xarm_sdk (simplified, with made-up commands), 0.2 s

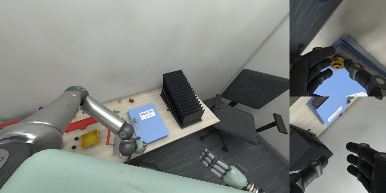R 272 -276 240, 68 69 -26, -41 65 64, 32, tips 0 -26 145, 23 23 147, 0 24 147, -23 24 146. L 294 76 71, 31 -16 -94, 39 92 -3, 21, tips 0 19 145, 23 -13 146, 0 -19 147, -23 -15 146. Base. Head 10 50. Camera 128 12 797, 63 11 -77, 17 -98 0
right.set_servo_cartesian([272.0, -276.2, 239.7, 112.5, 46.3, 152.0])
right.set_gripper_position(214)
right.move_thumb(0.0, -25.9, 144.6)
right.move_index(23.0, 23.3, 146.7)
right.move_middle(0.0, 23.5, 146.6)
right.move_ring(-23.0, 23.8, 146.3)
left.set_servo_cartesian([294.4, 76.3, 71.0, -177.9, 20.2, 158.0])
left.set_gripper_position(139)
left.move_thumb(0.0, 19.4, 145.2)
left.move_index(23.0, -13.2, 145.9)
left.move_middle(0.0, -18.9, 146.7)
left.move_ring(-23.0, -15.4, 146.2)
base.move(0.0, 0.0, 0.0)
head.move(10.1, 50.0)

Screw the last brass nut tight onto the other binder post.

right.set_servo_cartesian([272.1, -276.5, 239.6, 112.5, 46.3, 152.1])
right.set_gripper_position(215)
right.move_thumb(0.0, -25.6, 144.5)
right.move_index(23.0, 23.1, 146.4)
right.move_middle(0.0, 23.0, 147.0)
right.move_ring(-23.0, 23.9, 146.2)
left.set_servo_cartesian([302.3, 73.0, 78.2, -177.8, 16.1, 160.5])
left.set_gripper_position(38)
left.move_thumb(0.0, 16.2, 144.4)
left.move_index(23.0, -12.9, 145.8)
left.move_middle(0.0, -13.6, 145.1)
left.move_ring(-23.0, -15.8, 146.3)
base.move(0.0, -0.1, 0.0)
